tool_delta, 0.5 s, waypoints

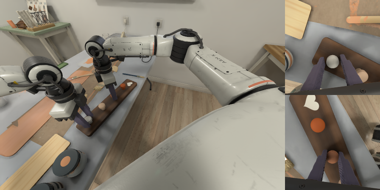R -160 398 349, 0 100 0, 48 0 -88, 30. L -246 397 201, 0 100 0, -10 0 99, 42. Base. Camera 438, 0 75 66, 100 0 0

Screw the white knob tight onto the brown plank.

R500500499500500500512 L500500500500500507458 B501500499
